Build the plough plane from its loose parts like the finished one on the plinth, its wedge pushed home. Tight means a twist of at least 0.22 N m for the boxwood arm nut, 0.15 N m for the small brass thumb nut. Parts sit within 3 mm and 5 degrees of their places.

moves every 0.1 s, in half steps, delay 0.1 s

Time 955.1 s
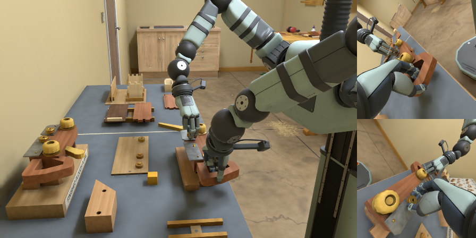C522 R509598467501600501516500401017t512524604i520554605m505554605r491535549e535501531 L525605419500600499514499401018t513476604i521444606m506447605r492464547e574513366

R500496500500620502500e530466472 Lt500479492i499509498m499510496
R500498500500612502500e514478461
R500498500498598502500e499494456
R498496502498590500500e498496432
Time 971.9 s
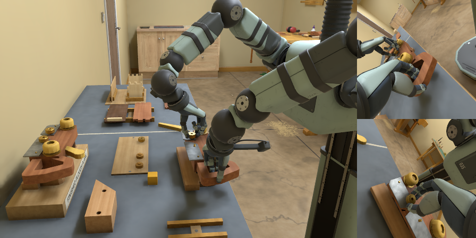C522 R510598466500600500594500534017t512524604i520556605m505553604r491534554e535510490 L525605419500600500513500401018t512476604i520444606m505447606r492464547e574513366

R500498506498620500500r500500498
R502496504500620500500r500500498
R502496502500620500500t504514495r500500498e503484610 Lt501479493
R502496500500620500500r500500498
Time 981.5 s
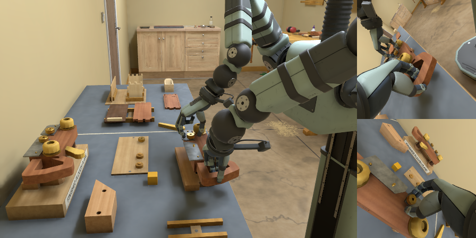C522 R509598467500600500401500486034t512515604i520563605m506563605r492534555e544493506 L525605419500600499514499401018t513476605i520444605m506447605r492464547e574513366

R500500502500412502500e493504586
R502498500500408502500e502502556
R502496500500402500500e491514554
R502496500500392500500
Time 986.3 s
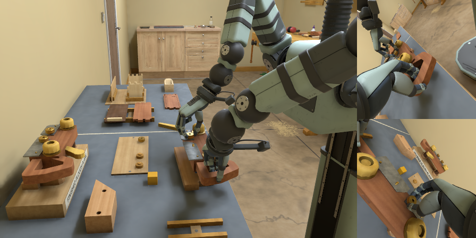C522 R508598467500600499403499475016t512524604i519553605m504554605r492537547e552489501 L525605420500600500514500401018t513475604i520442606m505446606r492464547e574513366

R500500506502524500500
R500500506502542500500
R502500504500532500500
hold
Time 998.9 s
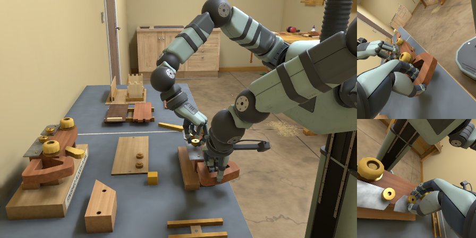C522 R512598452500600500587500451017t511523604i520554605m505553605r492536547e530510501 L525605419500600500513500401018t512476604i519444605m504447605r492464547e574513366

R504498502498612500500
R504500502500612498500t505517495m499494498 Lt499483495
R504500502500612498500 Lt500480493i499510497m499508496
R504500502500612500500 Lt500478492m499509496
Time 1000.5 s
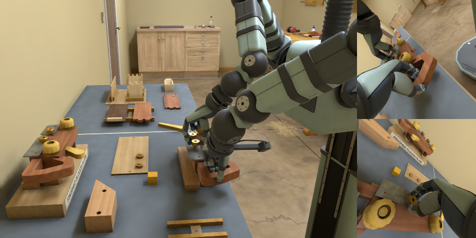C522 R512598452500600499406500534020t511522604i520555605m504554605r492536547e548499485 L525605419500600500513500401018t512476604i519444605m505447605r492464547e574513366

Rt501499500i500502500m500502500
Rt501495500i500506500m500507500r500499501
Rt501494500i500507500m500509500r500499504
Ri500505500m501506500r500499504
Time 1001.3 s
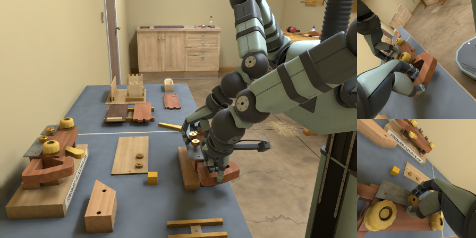C522 R512598452500600499407500536034t513516604i520563605m505563605r492535553e548500484 L525605419500600500513500401018t512476604i519444605m505447605r492464547e574513366

R500498504500468500500
R500496506500422500500r500500501
R499496508500398500500
R499496508498394502500
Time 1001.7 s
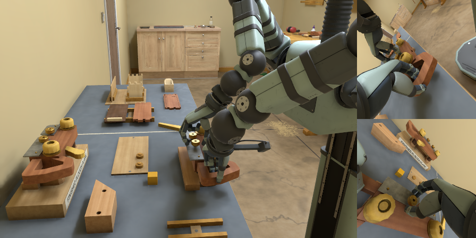C522 R512598452500600500401500510035t513516604i520563605m505563605r492534555e547497490 L525605419500600500513500401018t512476604i519444605m505447605r492464547e574513366

R500498506498398502500e478486601
R500498504500402500500e495486576
R502496500500402500500e485502573
R502496500500400502500
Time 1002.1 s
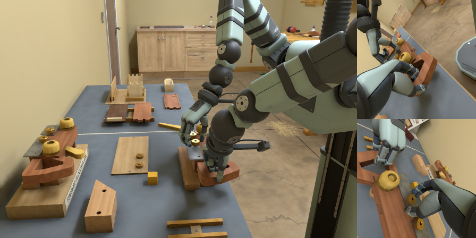C522 R512598454500600500421500439035t513516604i520563605m505563605r492534555e543494510 L525605419500600500513500401018t512476604i519444605m505447605r492464547e574513366

R500498502500398502500
R500498502500394500500
R500500500500390500500 Lt502479493
R502500500500388502500
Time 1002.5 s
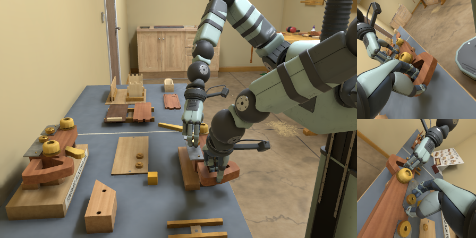C522 R512597453500600500484500401035t513516604i520563605m505563605r492534555e536500523 L525605420500600500513500401018t512476604i519444605m505447605r492464547e574513366

R504500500500388502500
R504500502500388500500
R504500502500388500500
R504500502500390500500
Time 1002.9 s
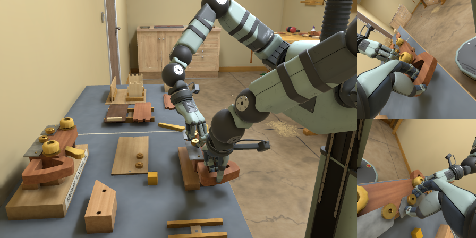C522 R511597453499600499563500422035t513516604i520563605m505563605r492534555e530507515 L525605420500600500513500401018t512476604i519444605m505447605r492464547e574513366

R504500502502390500500
R504500502502390500500 Lt501485495i500507497m500507497
R504500502502396500500t500502500i500498500m500498500 Li500507498
R504498502500412500500t500505500i500495500m500494500 Lt501483495i500508498
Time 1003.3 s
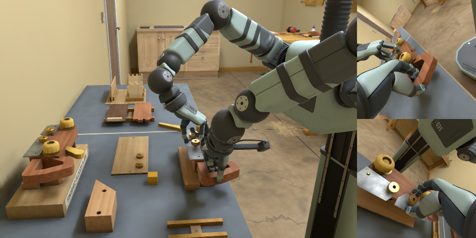C522 R511598453500600499600500494035t513516604i520563605m505563605r492534555e530514496 L525605419500600500513500401018t512477604i519444605m505447605r492464547e574513366

R504498504500436500500t500508500i500492500m500491500 Lt501481494i499510497m499509496
R502500504500468502500t500504500i500495500m500495500 Lt501479493i499511497m499510496
R502500504500490502500t500504500i500495500m500495500 Lt501478492i499512496m499511495
Rt500503500i500496500m500500499
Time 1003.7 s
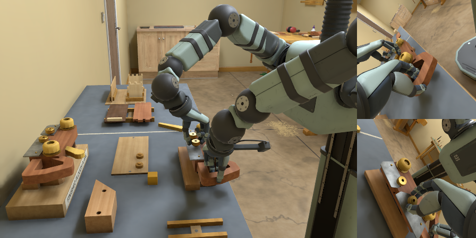C522 R512598453500600499591500541022t513522604i520556605m505557606r492534555e534516485 L525605419500600500513500401018t512476604i520444605m505447605r492464547e574513366

Rt500504500
R502500502500512500500t500504499m500496499 Li498511497
R504498500500552500500t501509497i499496498m500492498r500500498
R504498500500590500500t501510497
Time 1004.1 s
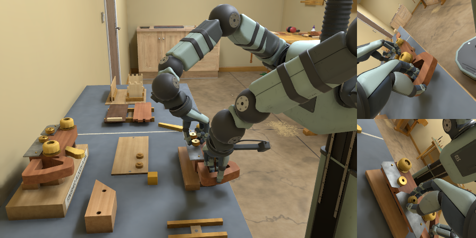C522 R511598453500600499592501539019t513523605i521554606m505557605r492534555e534516485 L525605419500600500514500401018t512476604i520444605m505447605r492464547e574513366

R504498502498608500500t501512497i498494499m500492498r500500497
R504498502498610500500i499494499
R504496500498610498500r500500498e490476594
R502498500498610498500m499492497r500500498
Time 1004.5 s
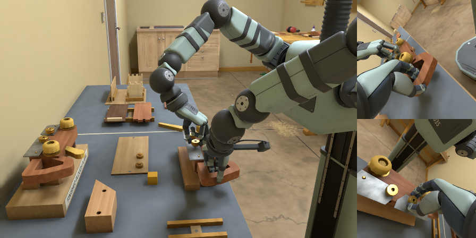C522 R512598453499600500594500467018t513524604i520553605m506555606r492534553e529511502 L525605419500600500513500401018t512477604i520444605m505447605r492464547e574513366

R500498502500610500500
R500496502500610500500t501513496r500500498
R500498502500610500500r500500498e521474555
R500498502500610500500t502515496i498494498m500491497r500500498
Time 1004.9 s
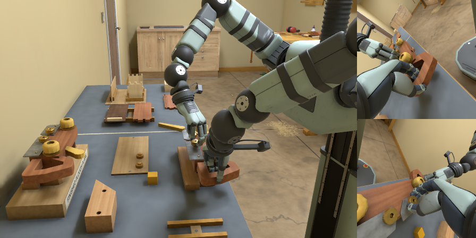C522 R512598453500600500540500408017t512524604i521553605m505555606r492534550e532504519 L525605419500600500513500401018t512476604i520444605m505447605r492464547e574513366

R498498502500610502500t502516495i498493497m500490496r500501498
R498498502500610502500
R500498502500606500500r500501499e527470452
R500498502500604500500r500501499e511488445
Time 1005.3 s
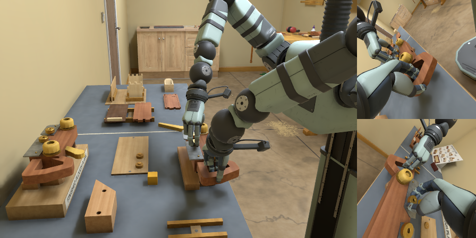C522 R512598453500600500460500408017t513525604i520554605m505556606r492535548e538497521 L525605420500600500513500401018t512476604i520444605m505447605r492464547e574513366

R498500504500602500500e498508434
R498498504500600500500e506512412
R498498504500604500500e525508389
R500498504502610502500t501514496m499491497
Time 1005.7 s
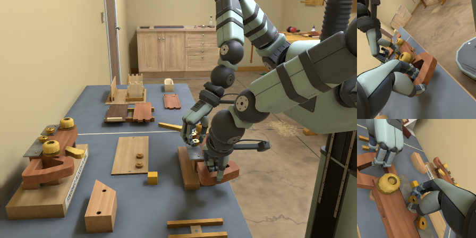C522 R512598453501600499408501460017t514524604i520554605m506555606r492536547e540497507 L525605420500600500513500401018t512476604i520444605m505447605r492464547e574513366

R500498504502598502500t500507498i499497499m500496498
R500498506500576502500t499500500i500501500m500501500
R499498508500548500500t499500500
Rt500501500i500501500m500502500
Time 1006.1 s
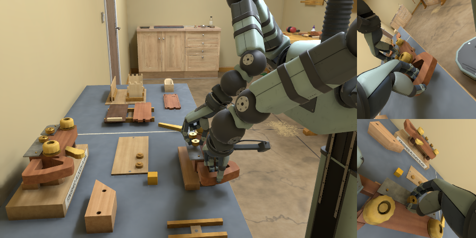C522 R512598453500600500404500528019t513522604i520554605m505555605r492536547e546499487 L525605419500600500513500401018t512476604i520443605m505446605r492464547e574513366

Rt500501499i500501500
Rt500500499i500502500m500503500
Rt500496499i500506500m500506500r500499501
Rt499494500i500507500m500506500r500499504
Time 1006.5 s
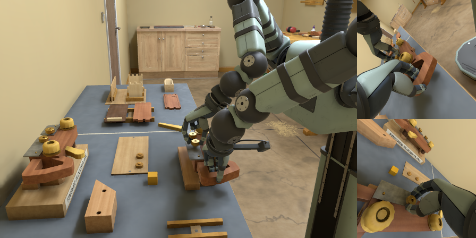C522 R512597453500600500407500537023t514520604i520556605m505557605r492536547e547500485 L525605420500600500513500401018t512476604i520443605m505447605r492464547e574513366

Rr500498505
Rt499498500r500499505
Rr500499504
Rr500500503
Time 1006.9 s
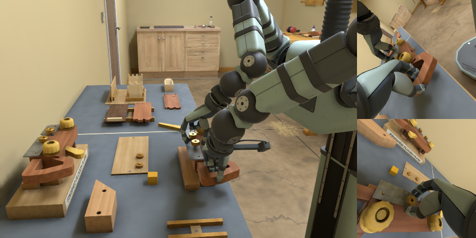C522 R511598453500600500407500536035t513515604i520562605m505563605r492534552e547500485 L525605419500600500513500401018t512476604i520443605m505447605r492464547e574513366

Rr500500502
R502498502498468500500e486494527
R502498500498422500500
R502498502500398502500
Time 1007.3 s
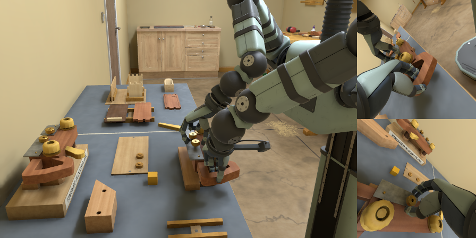C522 R512598453500600500404500528034t513516604i520563605m505563605r492534555e546499487 L525605419500600500513500401018t512476604i520443605m505447605r492464547e574513366

R504500504500394502500
R504500502500396500500e473494609
R502500502500398500500e492490590
R502496500500398502500e496494570
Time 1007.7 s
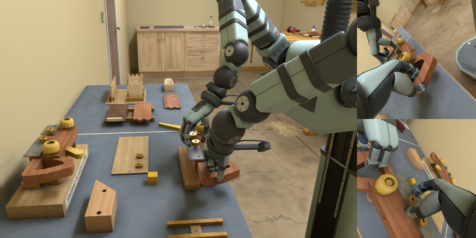C522 R512598453500600500412500453034t513516604i520563605m505563605r492534555e540496508 L525605419500600500513500401018t512476604i520444605m505447605r492464547e574513366

R502496500500396500500e480514565
R500496500500394500500
R500498502498390500500
R502500502498388500500
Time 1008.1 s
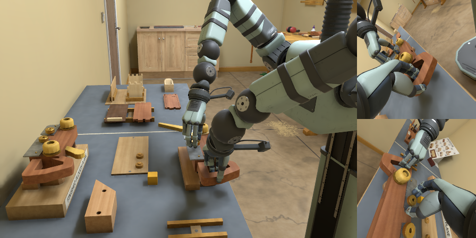C522 R512598453500600500469500405034t513516604i520563605m505563605r492534555e537498522 L525605419500600500513500401018t512476604i520444605m505447605r492464547e574513366

R502500500500388502500
R504500500500388502500
R504500500500390500500
R504500502502390500500
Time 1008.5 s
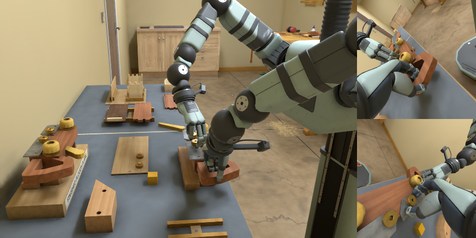C522 R512598453500600499549499413034t513516604i520563605m505563605r492534555e531505518 L525605420500600500513500401018t512476604i520444605m505447605r492464547e574513366

R506500502502390502500
R506500500500388500500
R504500500500390500500
R504500502502398500500t500502501i500498501m500497500
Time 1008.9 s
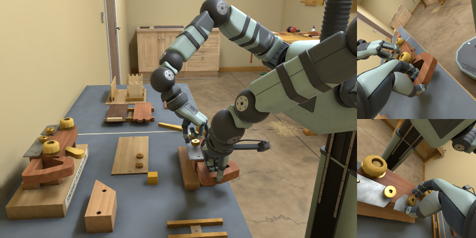C522 R512598453500600499597500477034t513516604i520563605m505563605r492534555e529512500 L525605419500600500513500401018t512476604i520444605m505447605r492464547e574513366

R504500502502416500500t500506500i500495500m500493500
R504500502500442500500t500509500i500494500m500495500
R504498504500472500500t500505500i500494500m500495500
Rt500504500i500495500m500495500
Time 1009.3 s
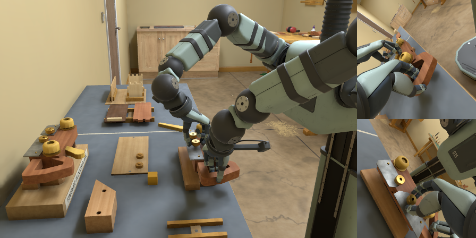C522 R512598452500600499592500539025t513520604i520558605m505558605r492534555e534516485 L525605419500600500513500401018t512476604i520444605m505447605r492464547e574513366

Rt500501500i499500500m500499500
Rt501507498i499498499m500498499r500500499
R502500502500518502500t501512497i499496499m500496498r500500497
R502500502500560502500t502514496i499494498m500495497
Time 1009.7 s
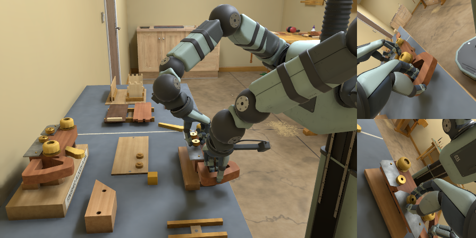C522 R512598453500600500591500542021t512522605i520556605m505555605r492534555e534516484 L525605419500600500513500401018t512476604i520444605m505447605r492464547e574513366

R502498504498596500500
R502498506498610498500t502515496i499492498m499494498r500500498 Lt502481494m500510497
R504496506500610498500t503516495i499491497r500500498e482478601 Lt501485496i499509498m500508498
R504496504500610500500r500500498
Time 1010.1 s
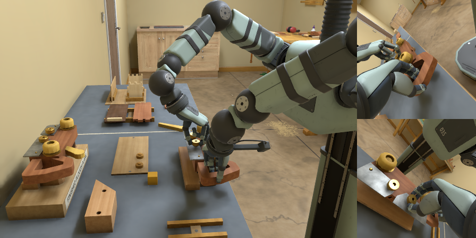C522 R512598453500600499599500483017t511524604i520555605m505553604r492534552e529513498 L525605419500600500513500401018t512476604i520444605m505447605r492464547e574513366

R504496502500612500500i499491498m500494498r500500498 Lm500507497
R502496502498612500500r500500498 Li500508498
R502496502498610500500 Lt501485496i500507498
R502496502500610500500
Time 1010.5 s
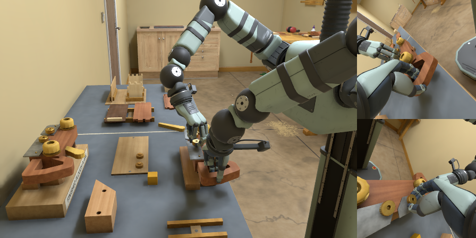C522 R512598453500600500554500416017t511524604i520555605m505553604r492534549e530507518 L525605420500600500513500401019t512477605i520444606m505447606r492464547e574513366

R502496502500610500500r500501499e522474529 Lt501484495
R502496500500610500500 Lt502482494i499508497m500508497
R500496500500610500500 Lt502480493i499510497m500509496
R500498500500606500500e523474447 Li499509497
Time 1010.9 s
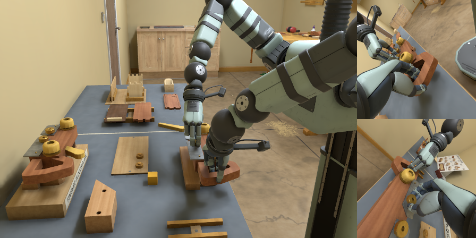C522 R512598453501600500475500403017t511524604i520555605m505553605r492535548e535500525 L525605420500600500513500401019t512477605i520444605m505447606r492464547e574513366

R500498500500602502500t504516495r500501499e508494440 Lt501484495i499507498m499507497
R500498500500602502500e494512430 Lt501482494i498509497m499508496
R498498500500602500500e496520410 Lt502478493i498511497m499510496
R498498500498604500500 Lt502480493i499510497m499509496
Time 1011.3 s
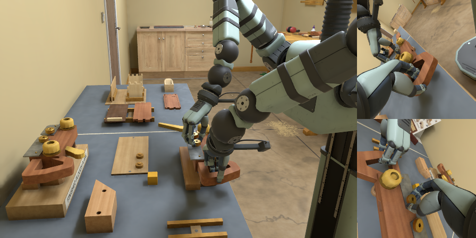C522 R512598454500600500415500447016t512524604i520555605m505552604r492536547e538498512 L525605419500600500513500401018t512477604i520444605m505447605r492464547e574513366

R498498500500608500500t503513497i498492498m500497499 Lt501484495i499508498m499507497
R500498500500594500500t501505499i499497499m500499500e526520407 Lt501482494i499509497m500508497
R502498500500572500500t500500499i500501500m500501500 Lt502479493i499510497m500509496
R502498504500542500500t500500499 Lt502477492i499512497m500510496
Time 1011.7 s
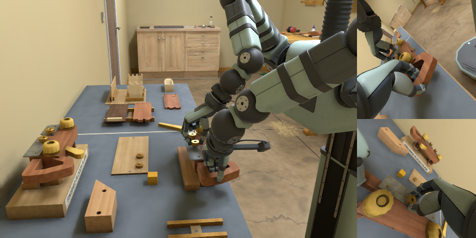C522 R512598453500600499402500518018t512523604i520555606m505552605r492536547e542501491 L525605419500600500513500401018t512477604i520444605m505447605r492464547e574513366

R502498504500516500500t501500500i500501500m500501500
Rt501500500i500501500m500501500
Rt501499500i500503500m500503500 Li499511496
R502500502t501495500i500506500m500507500r500499502
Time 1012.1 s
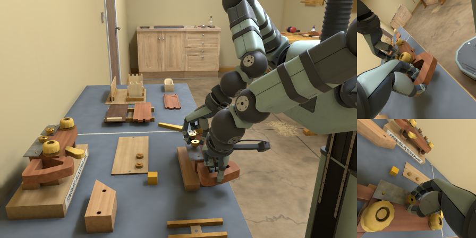C522 R512598453500600499407500537021t511521604i520556606m505553605r492536547e543502487 L525605419500600500514500401018t513477605i520444606m505447605r492464547e574513366

Rt501493500i500506500m500508500r500499504
Rt501496500r500499506
hold
Rr500499504
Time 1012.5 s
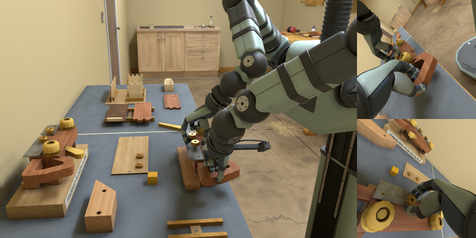C522 R512598453500600499407500536034t513515604i520562606m505561605r492534551e543502487 L525605419500600500513500401018t513476605i520444605m505447605r492464547e574513366

Rm500501501
R502500502500496500500r500500502
R502500502500460500500
R502498502500416500500
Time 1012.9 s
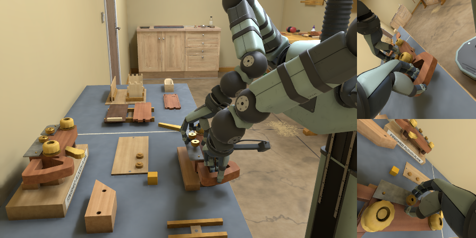C522 R512598453500600499406500535035t513515604i520563606m505563605r492534555e543502487 L525605419500600500514500401018t513476605i520444605m506447605r492464547e574513366

R502498504500396500500e463486604
R502498504500394502500e467492612
R502500504500396502500e488486601
R502498502500398500500e503484584
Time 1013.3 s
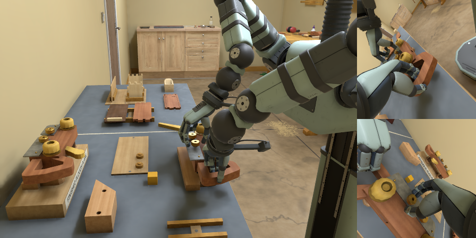C522 R512598453500600500405500467035t513515604i520563606m505563606r492534555e538499506 L525605419500600500514500401018t513476605i520444605m506447605r492464547e574513366

R502496500500398500500e498496570
R502496500498396500500
R500498500498392500500
R500500502500390500500
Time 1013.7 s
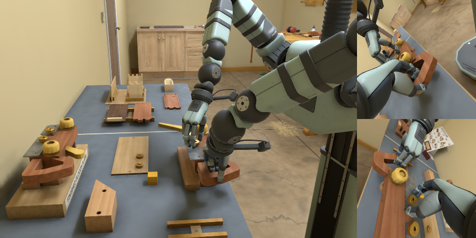C522 R512598453500600500454500411035t513515604i520563606m505563606r492534555e537498522 L525605419500600500513500401018t513476605i520444605m506447605r492464547e574513366

R502500500500388502500
R504498500500388502500
R504498500500388500500
R504500500500390500500
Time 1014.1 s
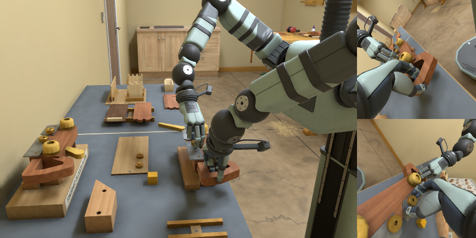C522 R512598453500600500534500406035t513515604i520563606m505563606r492534555e531505522 L525605420500600500513500401018t513476605i520444605m506447605r492464547e574513366

R504502500500390500500
R506500500500390500500
R506498502502390502500
R504498502502390502500
